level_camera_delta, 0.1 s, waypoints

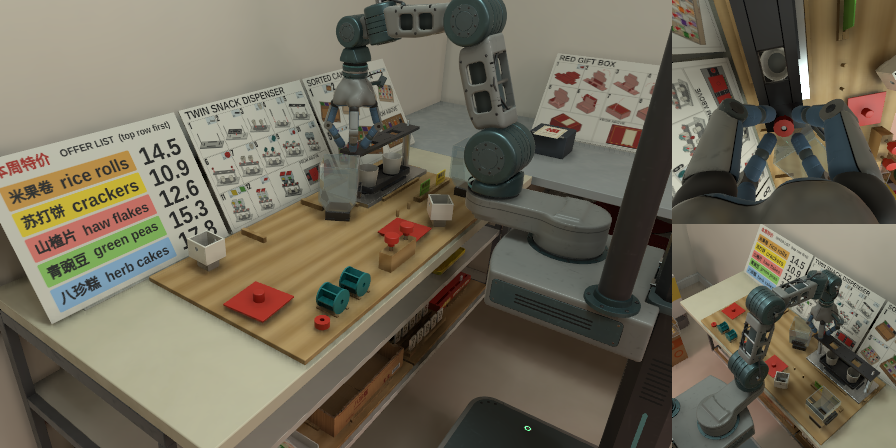R 51 437 1308, 1 100 0, -2 0 -100, 37, tips 0 -28 157, 28 0 157, 0 28 157, -28 0 157. Base. Camera 607, 1 45 89, 100 -2 0

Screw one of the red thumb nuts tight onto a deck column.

R501501501500441500501t500500500i500500500m500500500r500500500 B500500500
